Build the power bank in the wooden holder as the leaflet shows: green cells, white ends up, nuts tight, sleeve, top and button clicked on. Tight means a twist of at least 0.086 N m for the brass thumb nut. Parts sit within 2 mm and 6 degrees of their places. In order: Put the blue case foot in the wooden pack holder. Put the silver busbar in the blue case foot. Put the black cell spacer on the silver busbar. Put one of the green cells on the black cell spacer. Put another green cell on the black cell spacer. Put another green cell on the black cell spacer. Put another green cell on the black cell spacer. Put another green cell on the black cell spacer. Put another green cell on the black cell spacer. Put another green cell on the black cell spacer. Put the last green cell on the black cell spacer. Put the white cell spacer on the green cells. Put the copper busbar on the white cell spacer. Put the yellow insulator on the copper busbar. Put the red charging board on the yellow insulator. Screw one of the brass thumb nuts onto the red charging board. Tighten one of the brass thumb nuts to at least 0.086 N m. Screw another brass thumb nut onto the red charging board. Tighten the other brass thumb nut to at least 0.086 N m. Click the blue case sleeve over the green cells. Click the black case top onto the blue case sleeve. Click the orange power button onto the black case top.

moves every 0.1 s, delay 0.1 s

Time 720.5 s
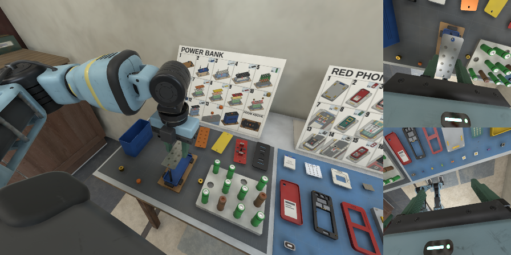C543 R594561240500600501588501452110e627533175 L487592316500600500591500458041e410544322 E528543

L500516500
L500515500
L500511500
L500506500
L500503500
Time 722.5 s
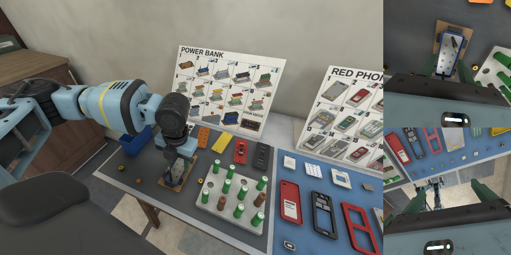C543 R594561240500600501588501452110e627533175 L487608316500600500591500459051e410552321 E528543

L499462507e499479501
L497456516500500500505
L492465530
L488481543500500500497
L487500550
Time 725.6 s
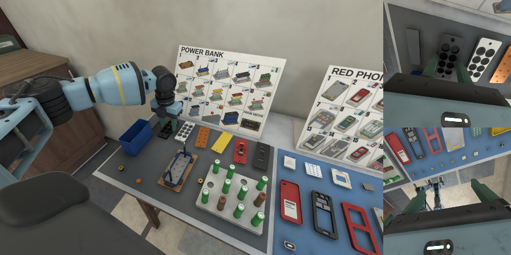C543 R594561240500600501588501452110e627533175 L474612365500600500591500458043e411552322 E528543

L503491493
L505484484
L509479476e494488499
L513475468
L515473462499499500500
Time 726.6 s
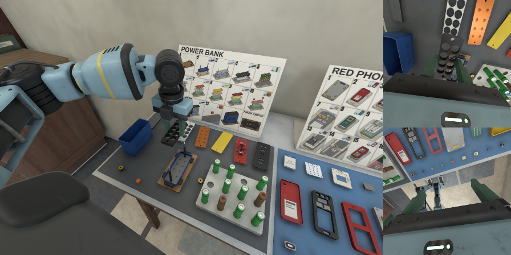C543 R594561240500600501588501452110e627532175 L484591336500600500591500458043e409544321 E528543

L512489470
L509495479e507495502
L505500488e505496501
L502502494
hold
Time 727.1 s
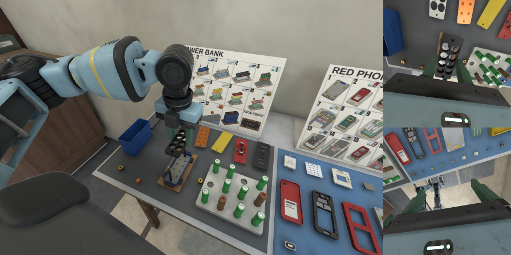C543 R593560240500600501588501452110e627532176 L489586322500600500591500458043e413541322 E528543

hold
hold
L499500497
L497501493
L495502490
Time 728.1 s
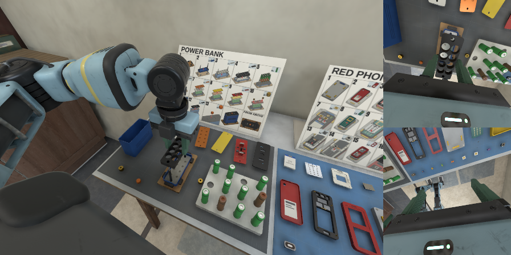C543 R594561240500600501588501452110e627532175 L486588316500600500591500458043e410542322 E528543

L500510500
L500514500
L500516500
L500515500
L500511500
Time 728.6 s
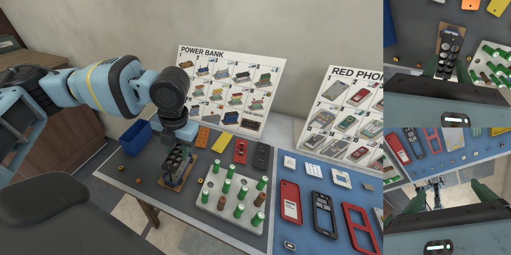C543 R594561240500600501588501452110e627532175 L487595316500600500591500459043e410545322 E528543

L500507500
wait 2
L500500500
hold
L500502500
L500510500
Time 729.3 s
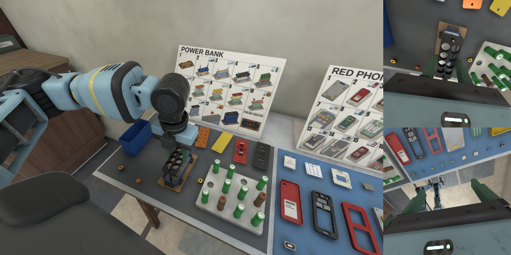C543 R594561240500600501588501452110e627532175 L487597316500600500591500459043e410547322 E528543

L500519500
L500524499e500508499
L500522500500501500500e500507499
L500515500e500505500
L499509499500500500515
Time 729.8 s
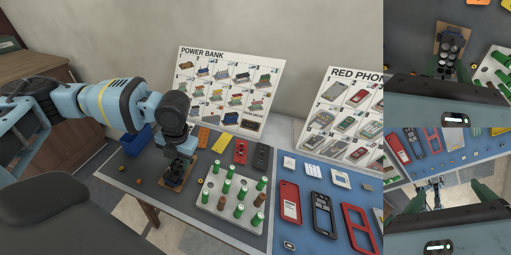C543 R594562240500600501588501452110e627533175 L487608316500600500591500458043e410551321 E528543

L500503500500500500509
hold
L500500500
L500498500
L500490500
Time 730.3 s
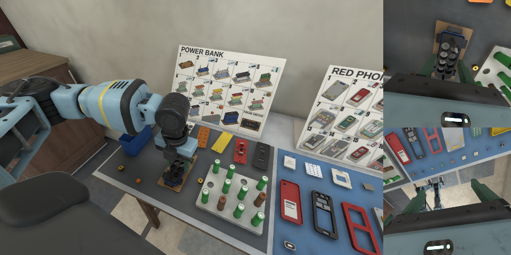C543 R594561240500600501588501452110e627532175 L487609316500600500591500458052e410551321 E528543

L503481499500500500478
L516479498
L532481496
L540483495500499500500
L542484495e544490506
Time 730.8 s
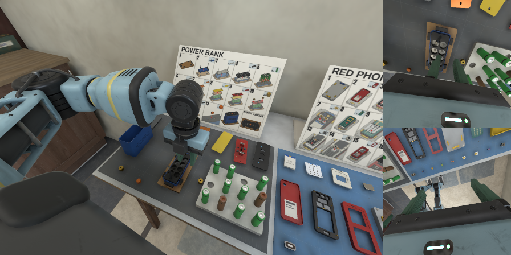C543 R594561240500600501588501452110e627532175 L496600314500600500591500458030e417548323 E528543

L541486495e543489504
L538487495
L529490496
L521492498
L511497499
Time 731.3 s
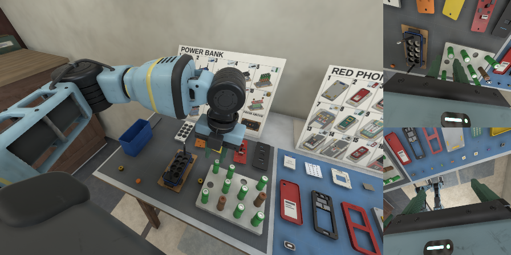C543 R594561240500600501588501452110e627532176 L515593312500600499591500459030e438544325 E528543

hold
hold
hold
L499506500
L498512499
L498513499
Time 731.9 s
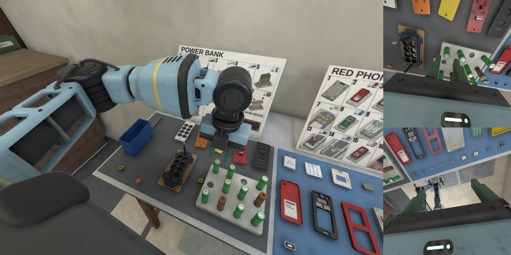C543 R594561240500600501588501452110e627532176 L517593312500600500591500459030e441544325 E528543

L499511500
L500509500
L500506500
L500503500
hold
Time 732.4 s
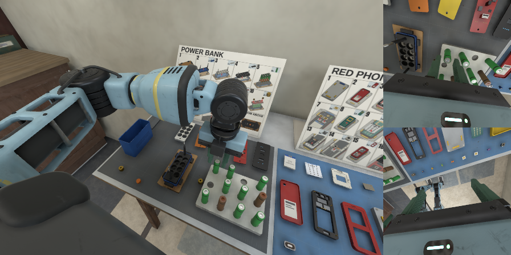C543 R594561240500600501588501452110e627532175 L516599311500600499591500459030e440547325 E528543

hold
L500500500500500500479
hold
hold
hold
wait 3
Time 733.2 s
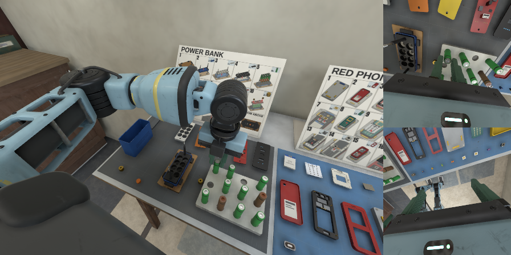C543 R594561240500600501588501452110e627532175 L516599311500600499591500459018e440548325 E528543

hold
L500498500
L500493500
L500485500
L498474501
L495465503e496480500
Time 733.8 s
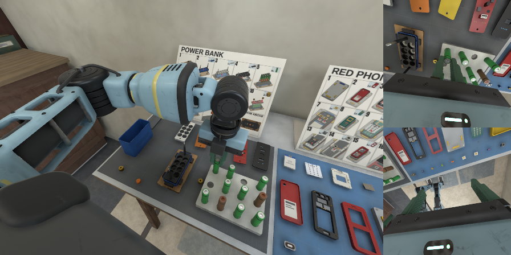C543 R594561240500600501588501452110e627532175 L516596311500600499591500459017e440546325 E528543

L486464507e486479500
L475469511
L462480515
L455490518
L456496518
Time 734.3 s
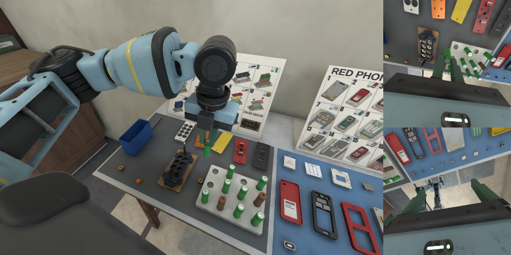C543 R594561240500600501588501452110e627533175 L505580316500600500591500458017e430538325 E528543

L462498515
L473500510
L484500506
L493500503
hold
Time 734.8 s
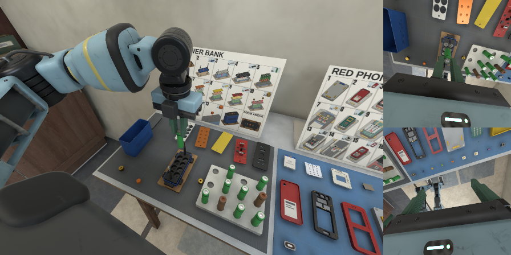C543 R594561240500600501588501452110e627533175 L488579323500600500591500458017e412540322 E528543

hold
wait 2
L500502500
L499506499
L499515499e496502499
L499523500e496505499
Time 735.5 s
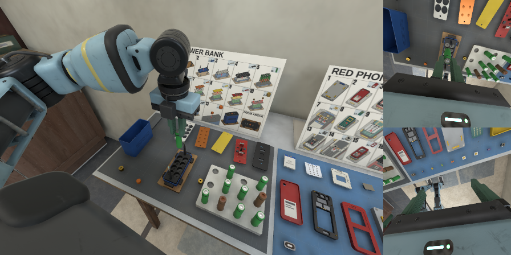C543 R594561240500600501588501452110e627533175 L487580323500600500591500458017e412540322 E528543

L499527500e498512500
L499527500e499515500
L500523500e500510500
L500518500
L500513499
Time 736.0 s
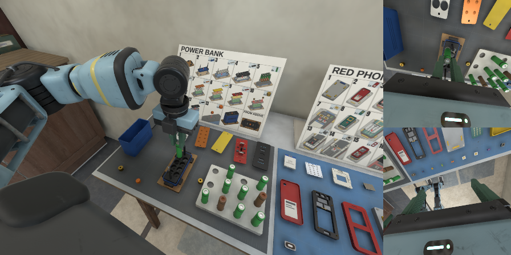C543 R593560240500600501588501452110e627532175 L487592323500600500591500459017e410545322 E528543

L500506500
L500503500
hold
hold
L500500500500500500515
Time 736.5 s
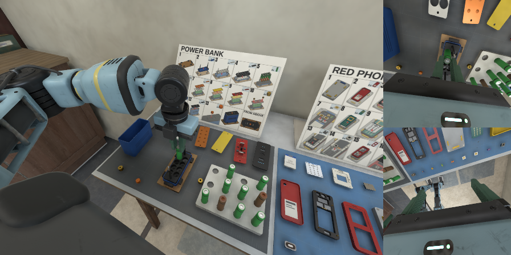C543 R593560240500600501588501452110e627532175 L487596323500600500591500459017e410546322 E528543

L500500500500500500508
hold
hold
L500498500
L500487500
L502476497500500500505
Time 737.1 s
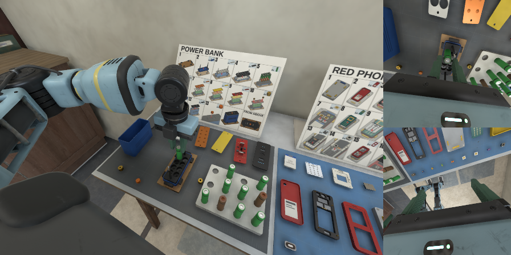C543 R593560240500600501588501452110e627532175 L487596323500600500591500459025e410546322 E528543

L510478483
L519487467
L525497457
L527504454e536497506
L527507454
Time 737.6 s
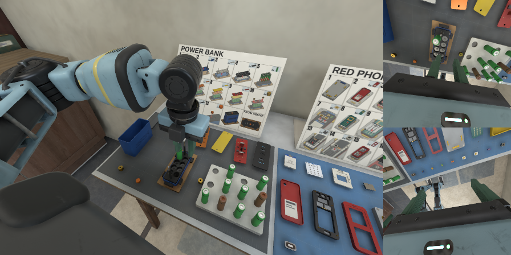C543 R593560240500600501588501452110e627532176 L494588311500600500591500458030e418543324 E528543

L526508455
L520508463
L514505474
L507502486
hold
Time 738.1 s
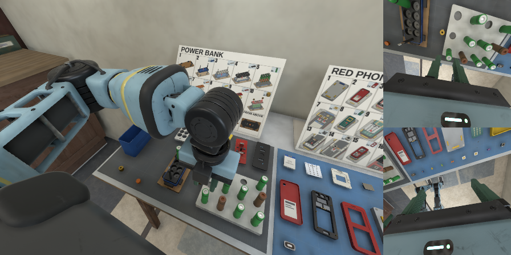C543 R594561240500600501588501452110e627533176 L506592290500600500591500459030e438544325 E528543

L501500500
hold
L500501500
L499507501
L498513501
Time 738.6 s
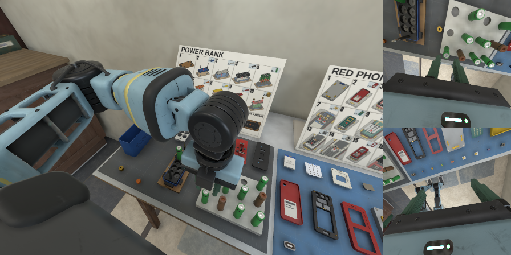C543 R594561240500600501588501452110e627533175 L506592289500600500591500459030e439544325 E528543

L498513501
L499511500
L500509500
L500506500
hold
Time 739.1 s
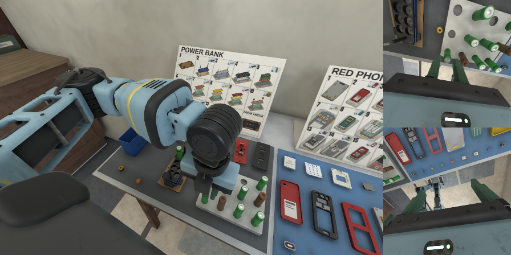C543 R594561240500600501588501452110e627533175 L506599289500600500591500459030e438548325 E528543

L500501500
L500500500500500500479
L500500500
hold
hold
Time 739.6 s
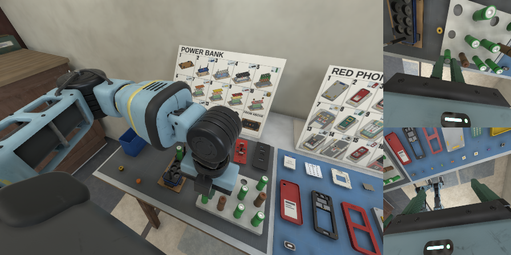C543 R594561240500600501588501452110e627533175 L506599289500600500591500459017e438549325 E528543

L500499500
L500494500
L500488500e501489500
L500477500
L500468502
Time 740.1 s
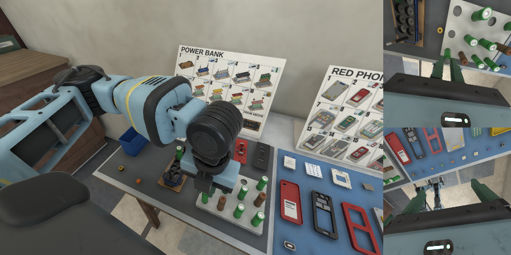C543 R594561240500600501588501452110e627533175 L506596289500600500591500459017e438547325 E528543

L497466509
L492468518
L487477530
L484487539
R500500500 L481494543
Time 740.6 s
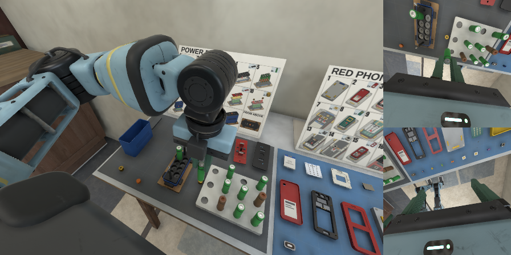C543 R594561240500600501588501452110e627533176 L502580299500600500591500458017e432539325 E528543

L481497542
L483498538
L486499532
L491500523
L495500513e495498499
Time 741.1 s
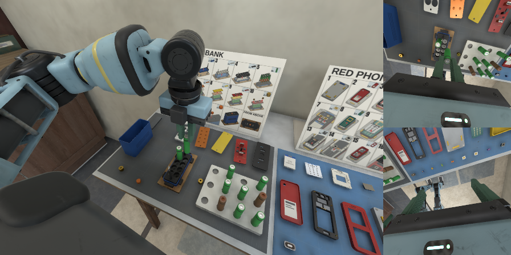C543 R594561240500600501588501452110e627533175 L493579319500600499591500458017e418540324 E528543

L498500506e496495499
Le499497499
L500499500
hold
hold
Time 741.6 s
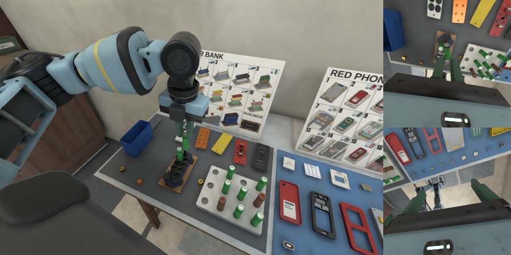C543 R594563240500600501588501452110e627533175 L492580322500600500591500458017e417540323 E528543

hold
hold
L500499500
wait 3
L500502499
L500506499
L499515500
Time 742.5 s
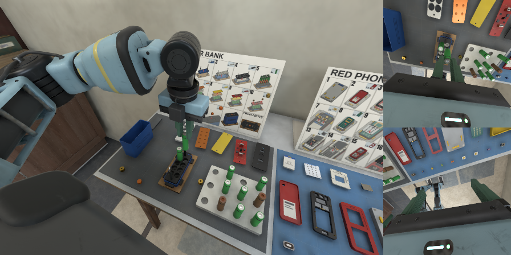C543 R594562240500600501588501452110e627533175 L492580322500600500591500458017e417540323 E528543

L499523500
L499527499
L500527499
L500521500
L500514500
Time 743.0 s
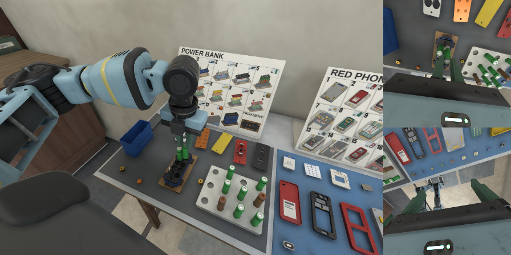C543 R594562240500600501588501452110e627533175 L492592321500600500591500459017e416546323 E528543

L500508500
L500504500
hold
hold
L500492501
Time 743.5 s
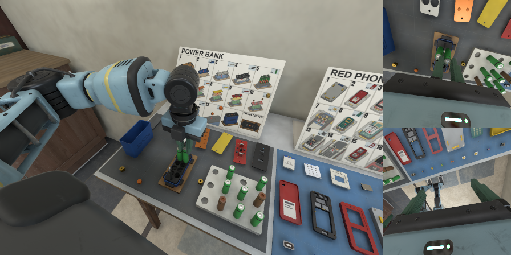C543 R594562240500600501588501452110e627533175 L492596322500600500591500459017e415548323 E528543

L500481501
L500473500e503486501
L500472499e502485500
L501473500e502485500
L501478501
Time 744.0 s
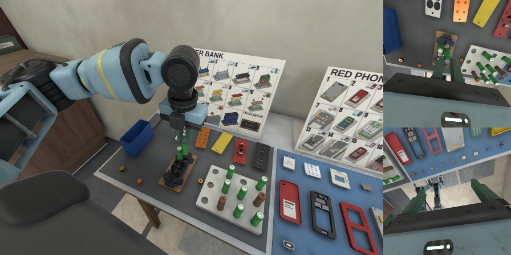C543 R594563240500600501588501452110e627534176 L492585322500600500591500459017e416544324 E528543

L500489500
hold
hold
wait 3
L500501500
hold
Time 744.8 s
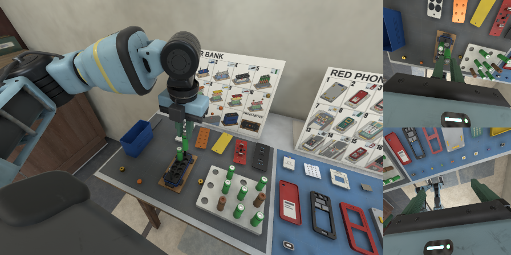C543 R594563240500600501588501452110e627533175 L492580322500600500591500458017e417540323 E528543

hold
hold
L500502500
L499506501
L499515500
L499523500
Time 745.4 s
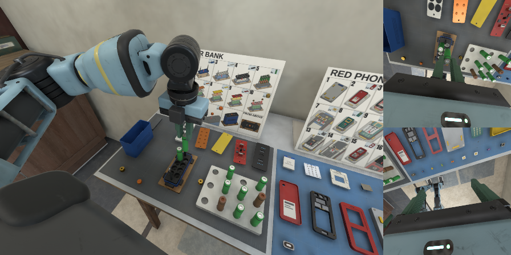C543 R594563240500600501588501452110e627533175 L492582322500600500591500458017e416541323 E528543

L500527500
L500526499
L500521499
L500514500
L500508500
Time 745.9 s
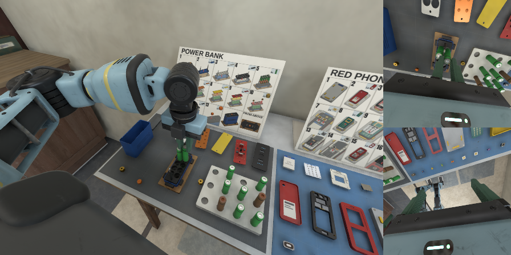C543 R594563240500600501588501452110e627533175 L492595322500600500591500459017e415547323 E528543

L500504501
hold
hold
hold
L500500499500500500515
L500500499500500500508
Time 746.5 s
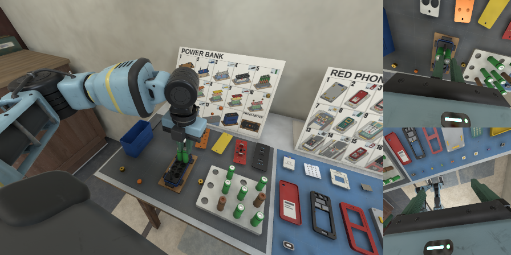C543 R594563240500600501588501452110e627533175 L492597322500600500591500459017e415549323 E528543

L500500500
hold
L500494500
L501482500
L512479495500500500505
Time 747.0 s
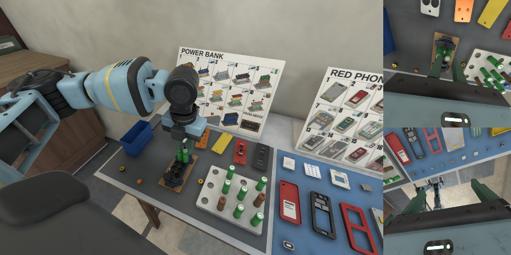C543 R594563240500600501588501452110e627533175 L492595322500600500591500459025e415548323 E528543

L530486488e532490506
L543495483e546493506
L548502481e549498504
L547508481
L545509482
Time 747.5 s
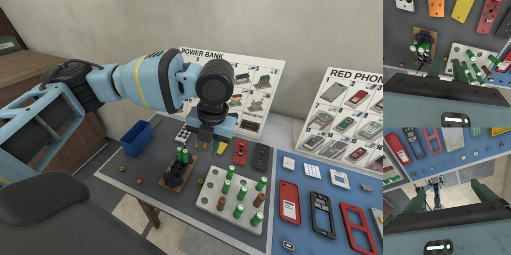C543 R594563240500600501588501452110e627533175 L511591314500600499591500459030e433544325 E528543

L539508484
L530507487
L519504492
hold
hold
